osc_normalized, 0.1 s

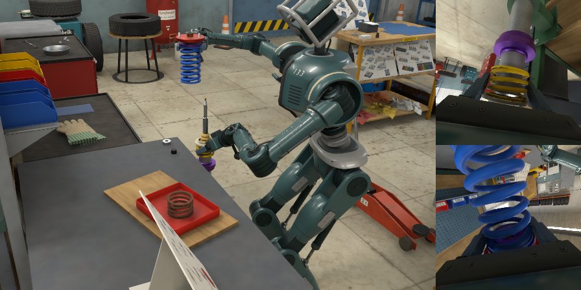R 458 -298 1160, 31 95 -2, -95 31 -1, 85. L 413 -158 774, 50 -63 -59, 78 63 0, 77. Base. Camera 680 1502 1602, -17 -88 -43, -98 18 2

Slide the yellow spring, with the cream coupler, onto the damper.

[0.000, 0.000, 0.000, 0.000, 0.000, 0.000, -0.29, 0.001, 0.000, -0.018, 0.000, 0.000, 0.000, -0.25, 0.000, 0.000, 0.000]
